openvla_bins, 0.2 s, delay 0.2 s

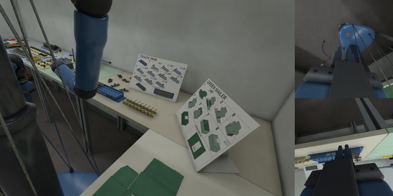R -459 -54 1009, 23 54 81, -82 -34 46, 8. L -633 31 760, -9 87 49, 99 12 -2, 17. Base. Camera 547, 9 -87 -49

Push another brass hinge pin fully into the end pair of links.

128 128 129 128 128 128 1 128 128 128 128 128 128 46 128 128 128
